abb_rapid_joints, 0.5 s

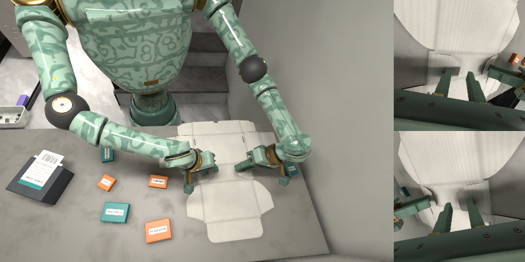R joints 81 4 -97 62 103 -48 82, 560 103 30, 16 55 -82, -22 -79 -57, 30. L joints 66 19 -35 36 111 -115 26, 592 213 31, -15 -55 -82, -24 -79 57, 30. Torso joints 318. Base. Camera 717 -69 685, -43 24 -87, 36 93 8
T_ROB_R: MoveAbsJ [80.8,4.4,-97.4,62.1,103.3,-48.1,81.6], vmax, fine, tool0;
T_ROB_R: g_MoveTo 29.6;
T_ROB_L: MoveAbsJ [65.9,18.8,-35.4,36.1,111.4,-115.1,25.7], vmax, fine, tool0;
T_ROB_L: g_MoveTo 29.8;
Set_torso [318.4];
Set_base [0.0,0.0,0.0];

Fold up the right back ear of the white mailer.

T_ROB_R: MoveAbsJ [85.6,6.1,-98.2,67.3,104.6,-49.9,86.5], vmax, fine, tool0;
T_ROB_R: g_MoveTo 30.1;
T_ROB_L: MoveAbsJ [65.1,21.5,-33.6,46.8,116.4,-122.5,37.6], vmax, fine, tool0;
T_ROB_L: g_MoveTo 33.7;
Set_base [0.1,0.0,0.0];
